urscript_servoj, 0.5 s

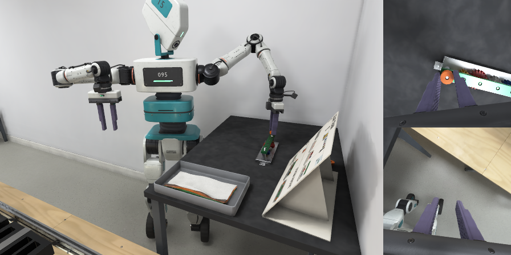R joints 94 51 -80 120 99 -100 67, 382 -204 183, 0 -1 -100, 4 -100 1, 40. L joints 43 134 -82 120 -72 52 -105, 135 569 79, 0 0 -100, 100 5 0, 28. Torso joints 393. Base. Camera 1315 287 538, -93 -12 -35, -11 99 -3
servoj([1.6439, 0.8958, -1.3999, 2.0865, 1.7192, -1.7507, 1.1682]) # right
rq_move(176) # right
servoj([0.7506, 2.3456, -1.4253, 2.0902, -1.2640, 0.9082, -1.8380]) # left
rq_move(198) # left
set_torso([0.393])
set_base([0.000, 0.000, 0.0000])

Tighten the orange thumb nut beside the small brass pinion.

servoj([1.6451, 0.8966, -1.3989, 2.0871, 1.7205, -1.7519, 1.1684]) # right
servoj([0.8690, 2.3388, -1.4580, 2.0967, -1.3311, 0.9906, -2.7322]) # left
rq_move(218) # left
